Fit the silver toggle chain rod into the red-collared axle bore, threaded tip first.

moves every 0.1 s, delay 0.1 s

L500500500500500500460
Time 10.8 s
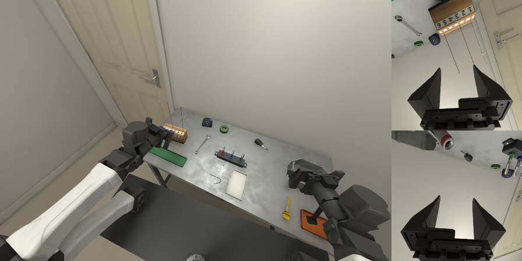C550 R605621301517524596401506516075 L465622348531539587414472543075

L506501498498502503460
L517504495494506507460
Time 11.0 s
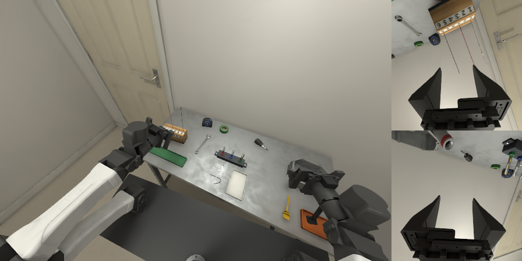C550 R605621301517524596401506516075 L465622348531539587415472544062

L530508491489511512466
L541514489485515517500
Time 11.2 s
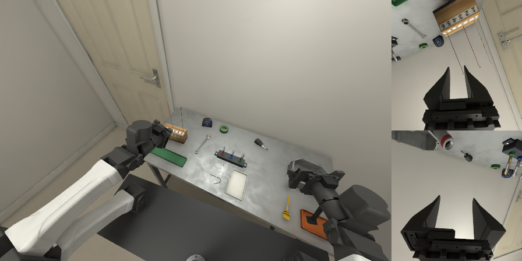C550 R605621301517524596401506516075 L471623346534548581421469552017

L547522486483518522500
L548526484484520524500
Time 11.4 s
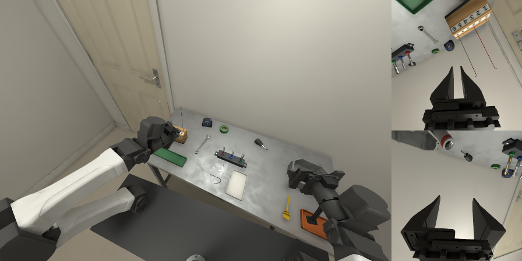C550 R605621301517524596401506516075 L478626345536558573429466562017

L546530484484521525500
L546531485484522526500
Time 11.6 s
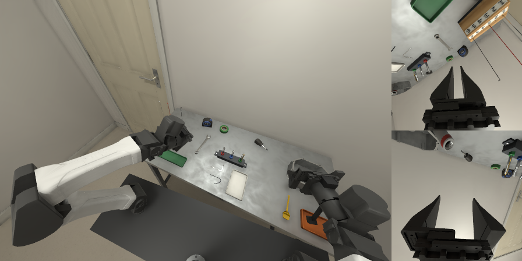C550 R605621301517524596401506516075 L489633341533575558449463578017

L545532486485523525500
L544533485486524525500
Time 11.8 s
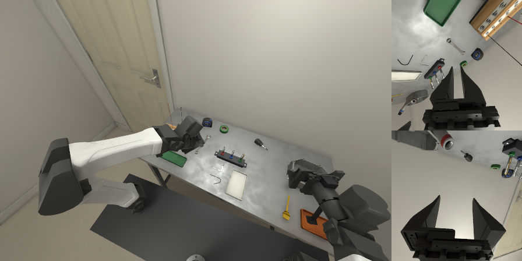C550 R605621301517524596401506516075 L496637339529583548463463586017

L542534484487525526500
L542535484487526527500
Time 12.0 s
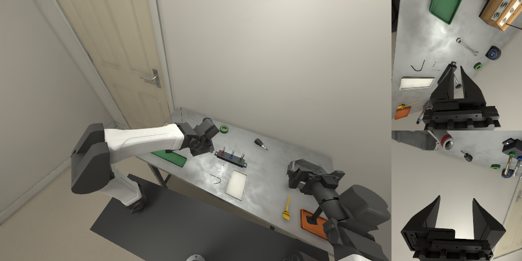C550 R605621301517524596401506516075 L505643336521591536484467593017

L541537484488526527500
L540538484488526527500
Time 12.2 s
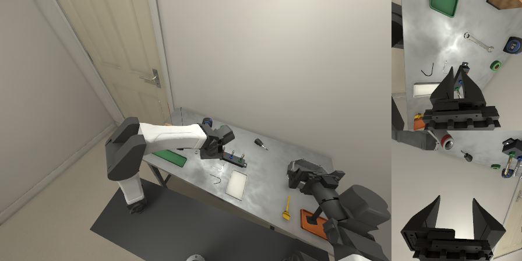C550 R605621301517524596401506516075 L515651333506597524511475596017

L535537485489524525500
L528532488491520521500
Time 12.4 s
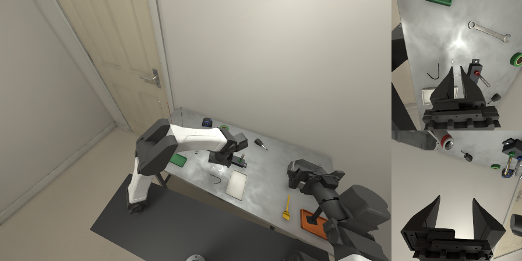C550 R605621301517524596401506516075 L521657331496598518527483595017

L519525490493515516500
L515519493495512512500
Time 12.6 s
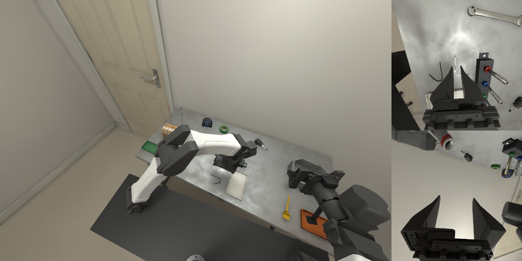C550 R605621301517524596401506516075 L526662329485598514540493591017

L509513496497508507500
hold
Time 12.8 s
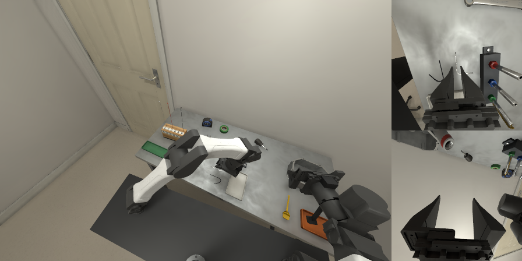C550 R605621301517524596401506516075 L529665328479597513547498588017

hold
hold
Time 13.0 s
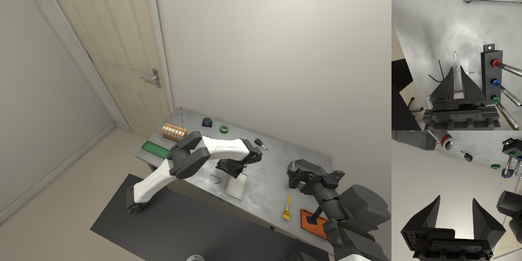C550 R605621301517524596401506516075 L529666328478597513548499588017

L496508502498500503500
L491515504497500505500
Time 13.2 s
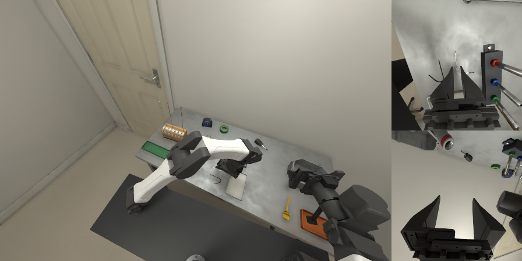C550 R605621301517524596401506516075 L529666328478597512548499588017

L490519504496500505500
L492518504497500504500
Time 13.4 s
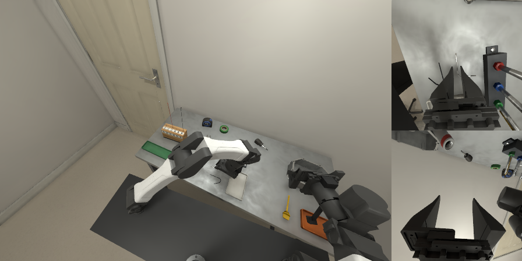C550 R605621301517524596401506516075 L527669329475596510548503588017

L495517503
L497515501
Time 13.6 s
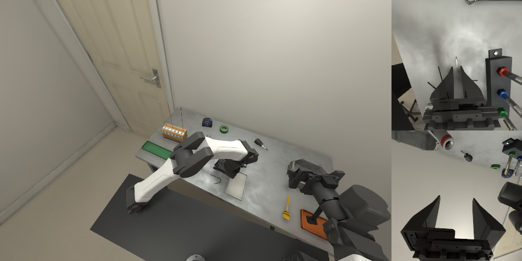C550 R605621301517524596401506516075 L526673330473596509548505588017

L498512500
L499509500
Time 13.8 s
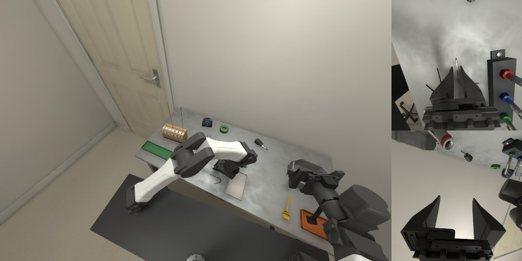C550 R605621301517524596401506516075 L526674330473596509548505588017

L498510500
L498510500499500501483
hold
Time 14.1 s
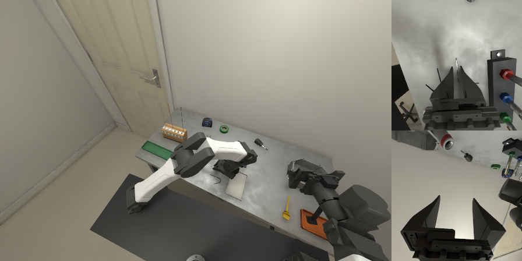C550 R605621301517524596401506516075 L526674330473596509548505588017

hold
hold
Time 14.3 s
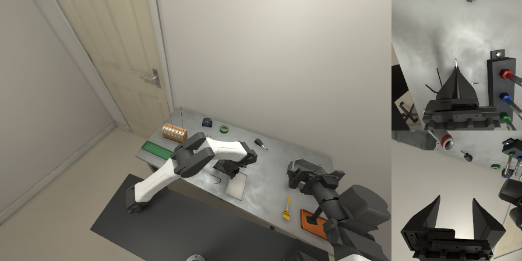C550 R605621301517524596401506516075 L526674330472596509548505588001

L499510500
L498504500
L499497500
L499486500
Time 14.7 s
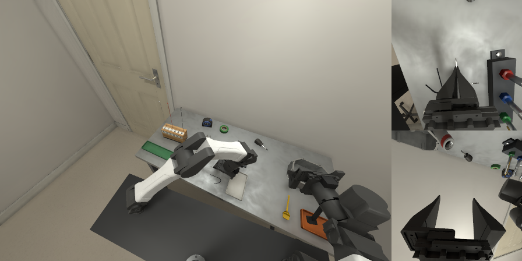C550 R605621301517524596401506516075 L526674330472596509548505588001

L500476501
L501472501
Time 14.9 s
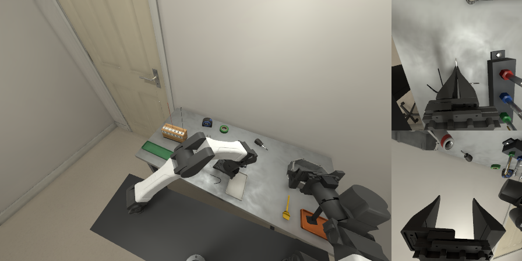C550 R605621301517524596401506516075 L525672330471595509548506588001

L502473501
L502481500
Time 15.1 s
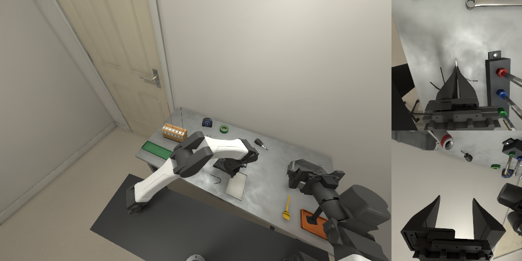C550 R605621301517524596401506516075 L525668330470595508548507588001

L501490501
hold
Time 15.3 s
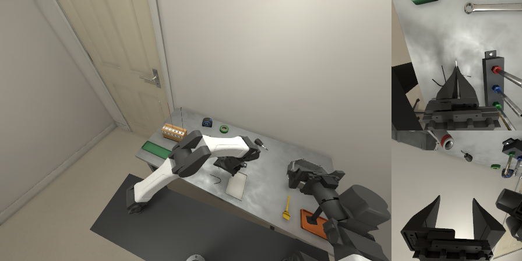C550 R605621301517524596401506516075 L525664330471595509548506588001

hold
L502491501505496494500
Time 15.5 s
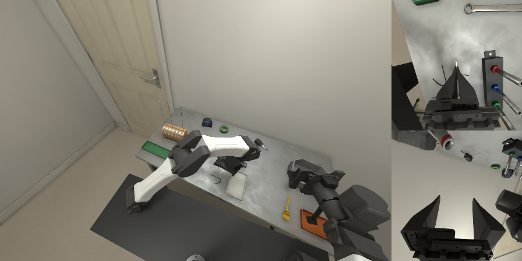C550 R605621301517524596401506516075 L525664330471595509548506588001

L503484502510491489500
L504476506516484483500
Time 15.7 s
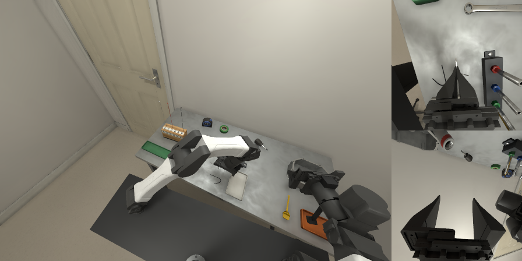C550 R605621301517524596401506516075 L526663330473596510547504588001

L507471508520479479500
L509470510521476475500
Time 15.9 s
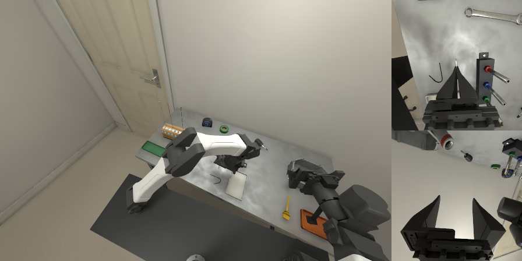C550 R605621301517524596401506516075 L526659331482597517537490592001

L510470510520475474500
L510471512518474472500
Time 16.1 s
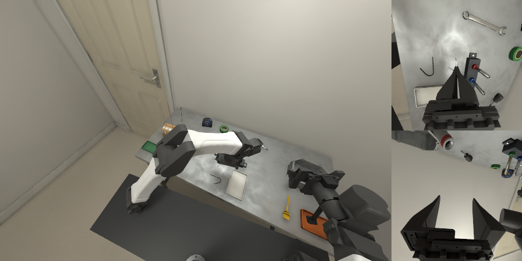C550 R605621301517524596401506516075 L528654333494595529519472594001

L511471513517475471500
L513471513516475469500
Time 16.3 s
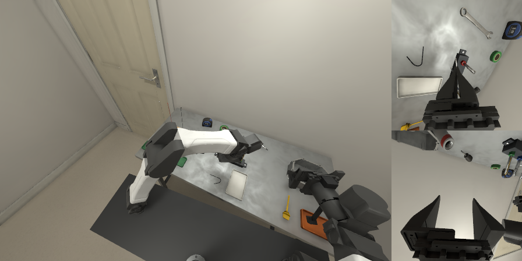C550 R605621301517524596401506516075 L530648335506591541495459591001

L513472515514475468500
L514474516512476467500
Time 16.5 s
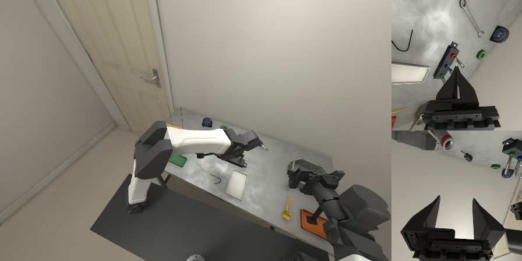C550 R605621301517524596401506516075 L534642339518581555465453581001

L514477518511477466500
L515485520510477464500
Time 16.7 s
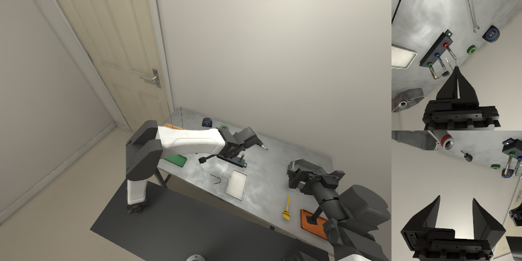C550 R605621301517524596401506516075 L537637342526572565442458570001

L513495520509478464500
L509504515507481467500
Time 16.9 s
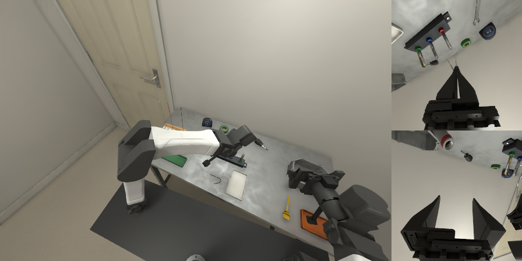C550 R605621301517524596401506516075 L540635345532560573423471557001

L503509508505485473500
L501508503504489480500
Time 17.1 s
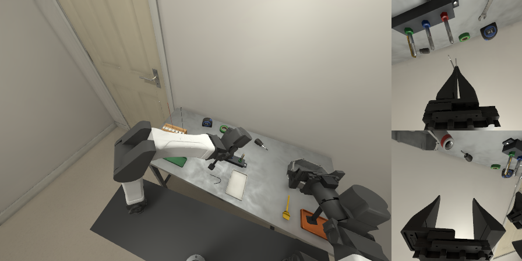C550 R605621301517524596401506516075 L542638348534550580413486546001

L499505504503492485500
L500500502502496491500
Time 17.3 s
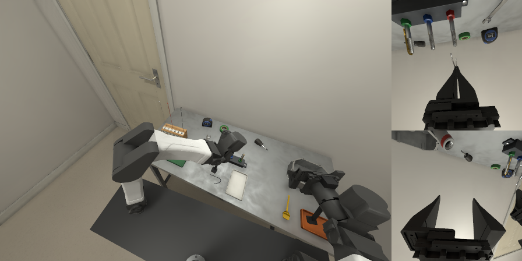C550 R605621301517524596401506516075 L542640348534545582409494541001

hold
hold
